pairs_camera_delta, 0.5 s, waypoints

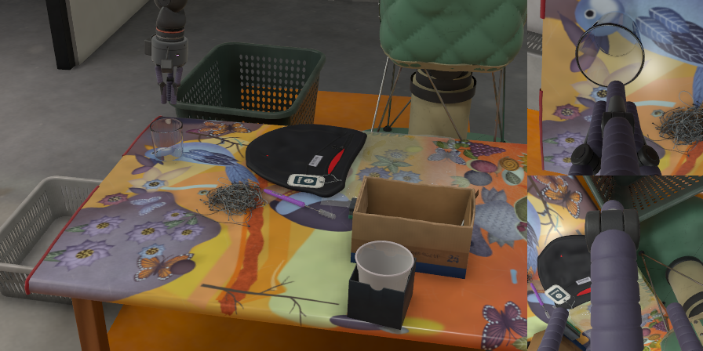R -15 -488 1885, 2 86 51, 20 -51 84, 102. L -225 -184 1769, -7 89 45, 86 -17 48, 13. Camera 911, -2 -86 -51

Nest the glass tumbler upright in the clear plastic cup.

R: position x=+0 y=+0 z=+0 | L: position x=-10 y=+52 z=+36 rotation rx=+0.9 ry=+1.5 rz=+0.7
